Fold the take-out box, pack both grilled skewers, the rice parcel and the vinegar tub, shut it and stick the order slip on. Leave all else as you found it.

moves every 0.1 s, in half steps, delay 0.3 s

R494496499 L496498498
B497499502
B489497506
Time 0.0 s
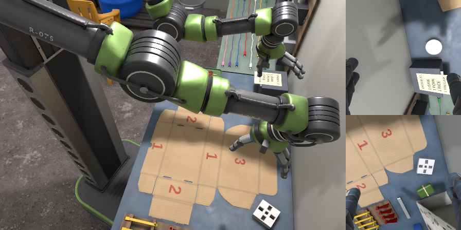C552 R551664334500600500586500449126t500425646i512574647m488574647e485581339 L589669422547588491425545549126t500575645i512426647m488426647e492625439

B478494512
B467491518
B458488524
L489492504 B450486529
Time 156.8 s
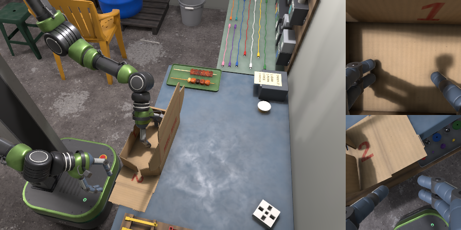C552 R428722346550586489442523422044t500469645i512529647m488530646e317648373 L471722396523597494463503407082t500550645i512451647m488451646e392647455

R527540484504502476500
R538528480504498476500 Lm500496500
R540518479504496476500
R531490479505496485500 Lt500504501
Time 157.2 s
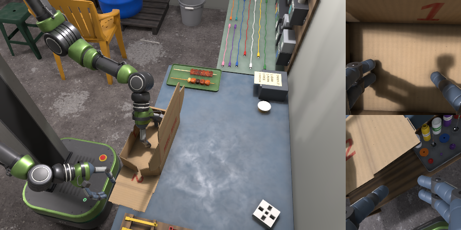C552 R430734344563577489444536426044t500469645i512529647m488530646e323650372 L471722396523597495463504407082t500550645i512451647m488451647e392647455

R519458482504492491500
R516430488504484500500
R520420489506472505500 Lm500495500
R526416490507456510500 Lt500504501
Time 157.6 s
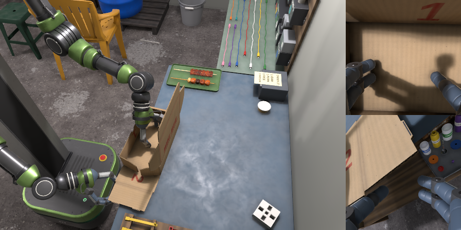C552 R435735341571570493449544426044t500469645i512529647m488530646e329651370 L471722396523597495463503407082t500550645i512451647m488451647e392647455

R533416491506446511500t500495501
R534418493503446512500t500493501
R535418500501450513500t500489502 Lt500502500m500499500
R534422511499460513500t500495501 Lt500496500i500503500m500504500
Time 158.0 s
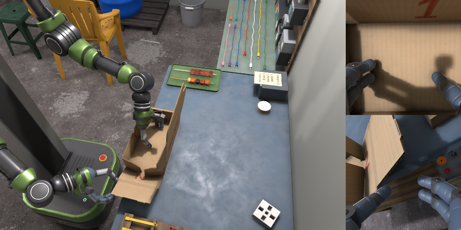C552 R437723340570571508463545419038t500475644i512529647m488530646e331651370 L472722395523597494464503407085t500552646i512451647m488449647e392647455

R535426520497466512500t500499500 Lt500491500i500507500m500507501
R537432534495476511500t500502500 Lt500488500i500508500m500509501
R539440546496482509500i500498499 Lt500490500i500504500m500508501
R542456554496490509500i500497499 Lt500493501i500499500m500507501
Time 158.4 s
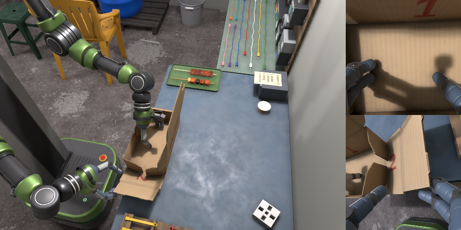C552 R443709341560575526483544412047t500467646i512531647m488530646e340652363 L472722395523597494464503407085t500553645i512452647m488449646e392647455

R542472558497492507500i500496499m500499500 Lt500495501i500497500m500507501
R540490557497496507500i500496499 Lt500496501i500496500m500506501
R538504552498496505500m500496500 Lt500497501i500496500m500505501
R534520546502498505500i500499500
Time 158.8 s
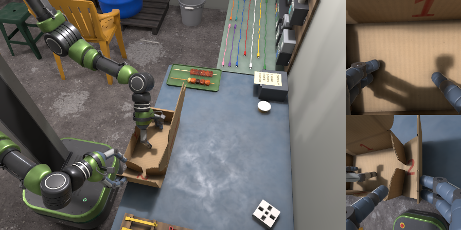C552 R450700349552580529490540409046t500469646i512531646m488533647e345652360 L472722395523597494464503407083t500551644i512456647m488447646e392647455

R531532538505496504500i500501501m500495500 Lt500497501m500504501
R529542528506498505500m500494500
R526544520504498506500 Lt500498501i500499500m500503501
R517538516491506509500
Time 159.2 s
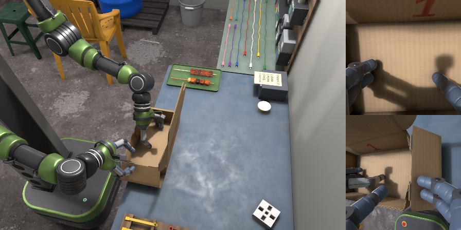C552 R455701357549582530490539409045t500469646i512529646m488532647e348652359 L472722395523597495464503407085t500552644i512453647m488448646e392647455

R510530517477510512500 Li500499500
R502522514467514516500
R501520512467516516500
R501514507475512511500m500499500 Li500499500
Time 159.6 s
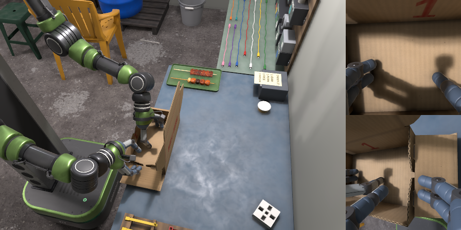C552 R459708360545584529488538408044t500469646i512530647m488529647e353651357 L472722395523597495464503407085t500552644i512452647m488448646e392647455

hold
Rm500501500
hold
Rm500502500
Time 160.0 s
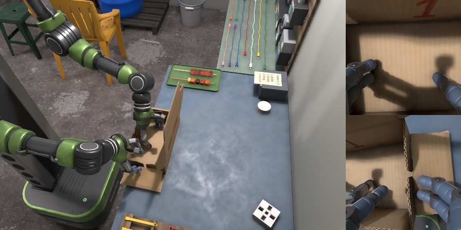C552 R459711361540591510478520404043t500469646i512530647m488528647e351651360 L472722395523597495464503407086t500553644i512451647m488448646e392647455

Rm500502500
Rm500503500
hold
R502502501
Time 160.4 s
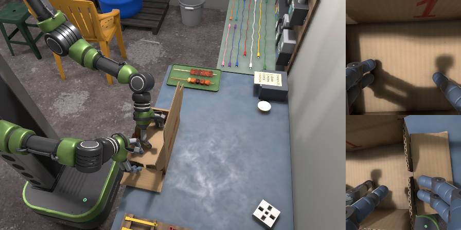C552 R459711361540591509478519404043t500469646i512530647m488528646e351651360 L472722395523597495464503407086t500553644i512451647m488448646e392647455

Rm500502500
hold
hold
R499486502
R500468500m500501501
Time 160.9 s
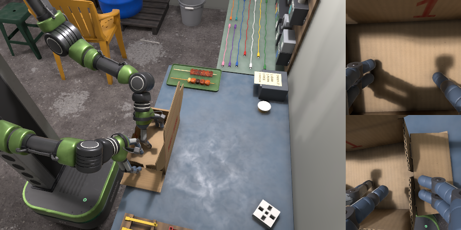C552 R460711361540591509478519404044t500469646i512530647m488530646e351651360 L472722395523597495464503407086t500553644i512451647m488448646e392647455

R497450497
R495442491
R490440487m500498500
R490444487
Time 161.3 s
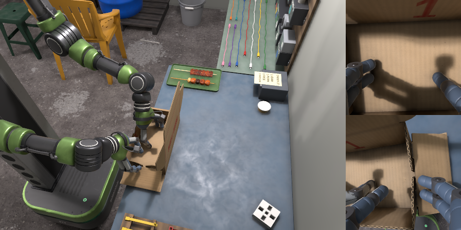C552 R460708361540591509478519404045t500469646i512530647m488532647e350651360 L472722395523597495464503407086t500553644i512451647m488448646e392647455

R491462490m500497500
hold
Rm500499500
R500498500
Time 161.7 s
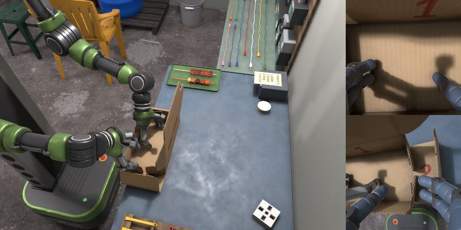C552 R458698359540591509478519404045t500469646i512530647m488531647e349652360 L472722395523597495464503407086t500553644i512451647m488448646e392647455

hold
hold
hold
R487502475496498505500t500497500i500503500m500504500
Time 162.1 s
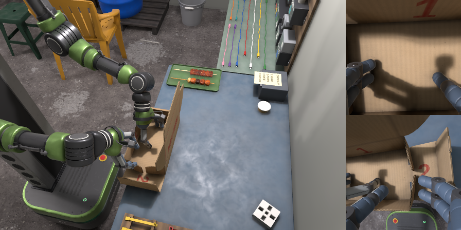C552 R458697359540591509478519404044t500469646i512530647m488530647e349652360 L472722395523597495464503407086t500553644i512451647m488448646e392647455

R473506448490496509500t500493500i500507500m500507500
R460510423486496511500
R457520419485496513500
R468546440489498510500
R482570466492498507500
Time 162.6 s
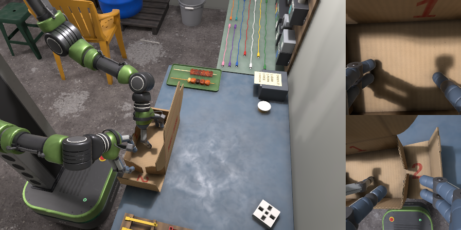C552 R455697353537593507479516404052t500465646i512534647m488534647e349652360 L472722395523597495464503407086t500553644i512451647m488448646e392647455

R501584492
R515578511497500503500
R530552535496502505500
R537524558495502506500
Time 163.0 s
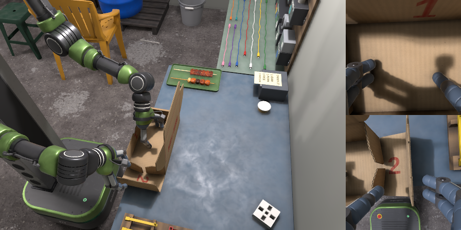C552 R450706344532595502479509403057t500462646i512537647m488536647e349652359 L472722395523597495464503407086t500553644i512451647m488448646e392647455

R531506577494502508500
R512500586494502508500
R489500583
R472500568m500495499
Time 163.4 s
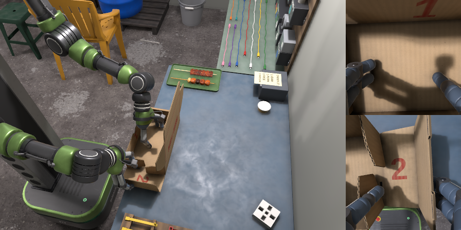C552 R455714350529596499478506403058t500462646i512537647m488537647e353651358 L472722395523597495464503407086t500553644i512451647m488448646e392647455

R473502545t500503499i500498499m500498499
R483502523502500501500t500506499i500495499m500496499
Rt500507499i500494500m500495500
Rt500504500i500496500m500494500
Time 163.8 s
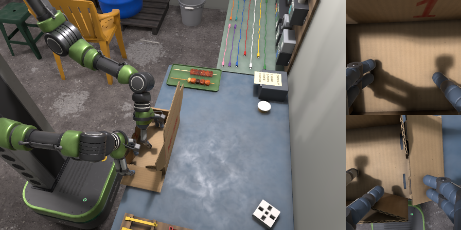C552 R453714362526596497478503403060t500462646i512537647m488541647e351651360 L472722395523597495464503407086t500553644i512451647m488448646e392647455

Rt500501500i500499500
Rt500499500i500502500
Rt500498500i500503500m500496500
Rt500497500m500497500
